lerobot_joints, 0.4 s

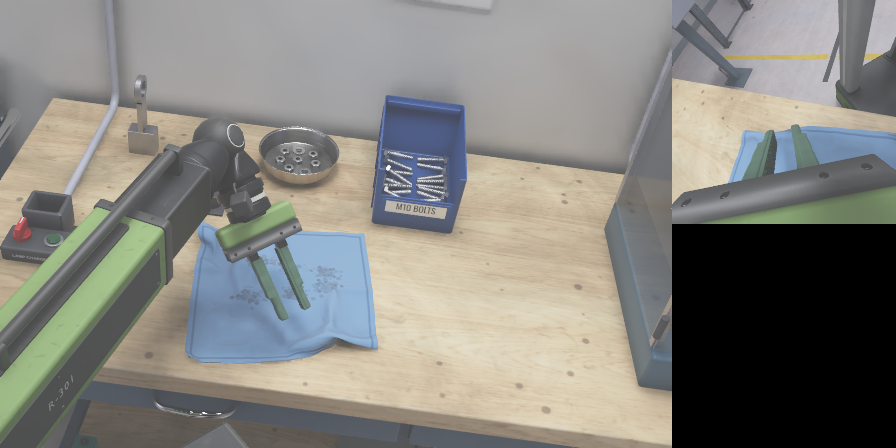R joints 60 104 -39 -107 131, 195 -551 78, -67 -5 -74, 20 95 -25, 24. Torso joints 668. Camera -464 24 987, 54 -53 -65, -63 -77 10
{"j1.pos": 59.5, "j2.pos": 103.7, "j3.pos": -39.2, "j4.pos": -107.1, "j5.pos": 131.5, "grip.pos": 22, "t1.pos": 667.6}

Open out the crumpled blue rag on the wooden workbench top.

{"j1.pos": 67.8, "j2.pos": 155.1, "j3.pos": -35.1, "j4.pos": -100.0, "j5.pos": 140.8, "grip.pos": 22, "t1.pos": 668.6}
